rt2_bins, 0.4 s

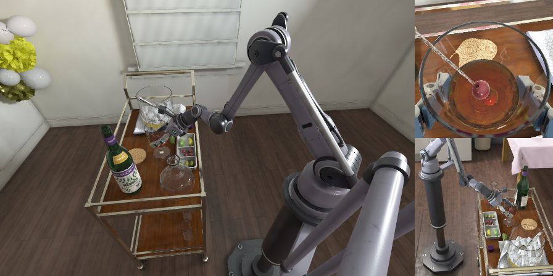R 595 89 841, 66 42 -62, 54 -84 0, 82. Camera 53 416 1392, 46 -57 -68, -77 -63 0

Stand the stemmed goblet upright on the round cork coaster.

0 131 130 136 128 128 128 82
